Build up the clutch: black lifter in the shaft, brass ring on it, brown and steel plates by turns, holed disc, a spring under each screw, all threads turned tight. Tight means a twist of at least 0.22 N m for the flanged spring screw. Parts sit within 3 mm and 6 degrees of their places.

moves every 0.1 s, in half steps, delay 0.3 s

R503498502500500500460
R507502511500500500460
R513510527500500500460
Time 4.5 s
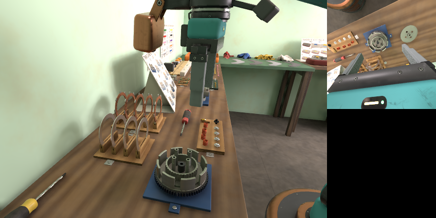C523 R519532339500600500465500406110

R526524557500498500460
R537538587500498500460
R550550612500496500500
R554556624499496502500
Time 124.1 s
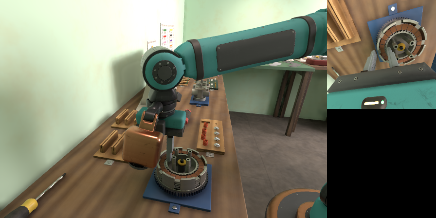C523 R499581353501600500597499477030

R497456460500504500500
R493478432500510500500
R488500400500518500500
R485512382499522502500
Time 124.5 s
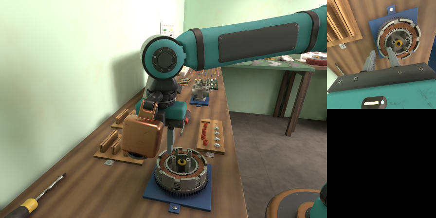C523 R499573352501600500597499477036

R485520370499526502500
R486526366499528502500
R486528368499528502500
R486534373499526502500
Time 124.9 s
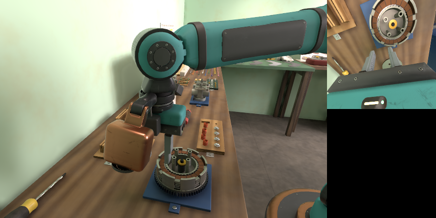C523 R497572337501600501595499469036

R488538388499522502500
R490544406500516500500
R494542442
R499536471
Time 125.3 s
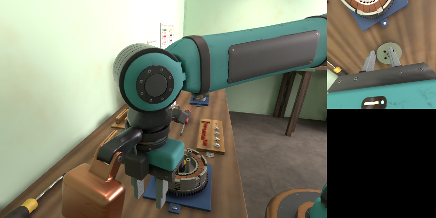C523 R494577314500600501588500453036

R502522494497502501500
hold
hold
hold
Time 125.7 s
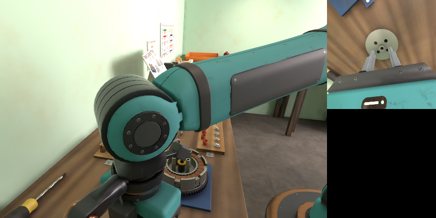C523 R493585301500600501585500447036

R502504501
R500510500
R500522500
R500530500
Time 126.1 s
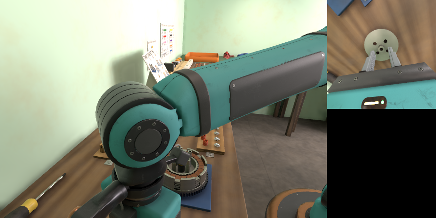C523 R493587301500600500584500446036

R502532501
R502528501
R502516501
hold
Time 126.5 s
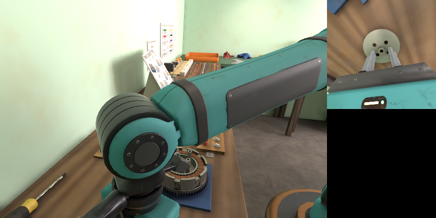C523 R492591301500600500584500446036

hold
R504496500500500500464
hold
hold
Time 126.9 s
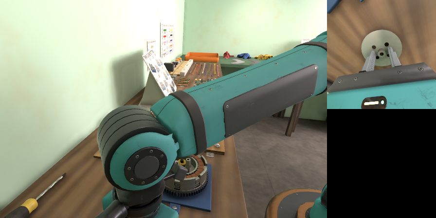C523 R492595301500600500584500446036

hold
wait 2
R502480501
R502460504
R505428510500494500500
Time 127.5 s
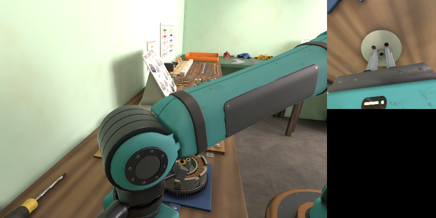C523 R492594301500600500584500446020

R509406520500490500500
R518396540500484500500
R528402560500482500500
R539422588500480500500
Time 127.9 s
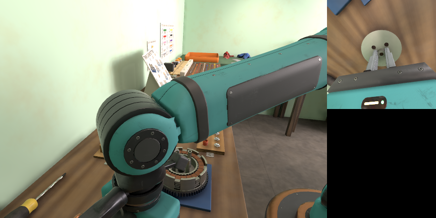C523 R493587302501600500585500448020

R546442607500480500500
R552462620500478500500
R555472627500478500500
R556480628502476501500
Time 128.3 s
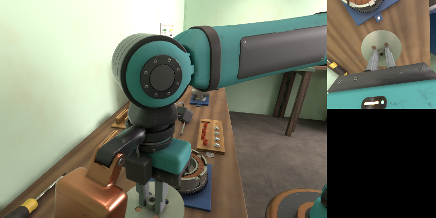C523 R497572313500600500591500458020

R555486627502478501500
R548498611502482501500
R540510594500488500500
R526522559
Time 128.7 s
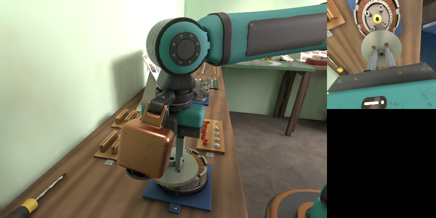C523 R506568335500600500596500471020

R514528530
R506520509
hold
hold
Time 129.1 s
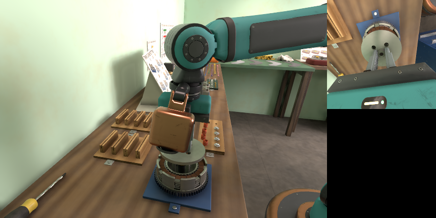C523 R512570350500600500598500478020

hold
R502498501
R502502501
R502504501
R503506499
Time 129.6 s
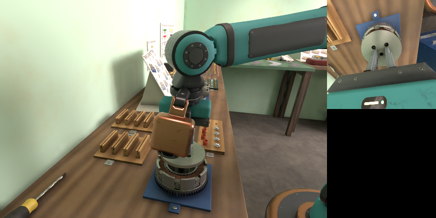C523 R513572350500600500597500478020

R503504499
R503504499
R503502502
R503504502
